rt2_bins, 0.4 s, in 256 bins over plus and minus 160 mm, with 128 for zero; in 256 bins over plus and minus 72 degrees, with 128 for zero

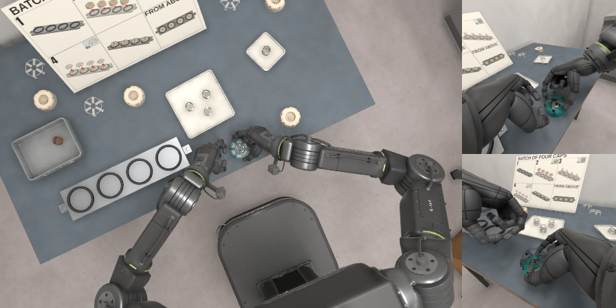R 465 -3 39, -7 64 -77, 99 11 1, 33, tips 13 7 105, 13 68 105, 6 38 53, -9 36 47, -18 35 43. L 456 45 79, -20 -46 -87, -92 40 0, 6, tips 15 -26 90, 15 -53 91, 5 -36 63, -9 -34 55, -18 -33 50. Base. Camera 411 63 1149, 4 -3 -100, -39 -92 1

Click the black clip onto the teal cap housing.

0 128 128 128 128 128 128 197 128 128 128 128 128 128 128 128 128 128 128 128 128 128 128 128 128 128 128 128 128 232 128 129 128 128 128 128 128 128 128 128 128 128 128 128 128 128 128 128
